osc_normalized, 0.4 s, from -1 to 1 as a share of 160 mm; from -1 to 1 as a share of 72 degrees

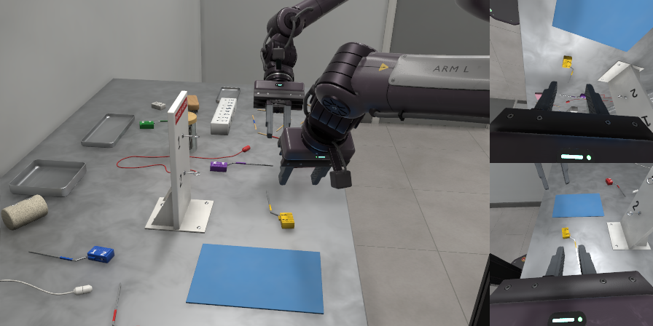R 447 -82 141, -4 81 -58, 100 6 2, 24. L 402 134 148, 21 -50 -84, 96 27 8, 49. Base. Camera 435 913 563, 7 -89 -45, -100 -9 2

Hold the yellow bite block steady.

[0.093, 0.134, -0.083, -0.052, 0.012, 0.051, 0.56, 0.065, -0.234, -0.139, 0.075, 0.071, -0.086, 0.18, 0.000, 0.000, 0.000]
